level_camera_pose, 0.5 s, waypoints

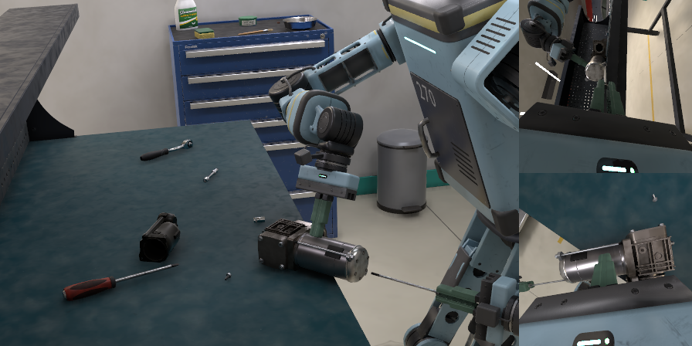R 80 612 1331, -26 90 -35, -82 -2 57, 0. L 302 696 1212, -80 -2 60, -8 99 -9, 7. Base. Camera 697, -2 34 94, 100 5 0
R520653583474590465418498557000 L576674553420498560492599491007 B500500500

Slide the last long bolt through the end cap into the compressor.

R520655583474590466418499558000 L573674554419499559492599490000
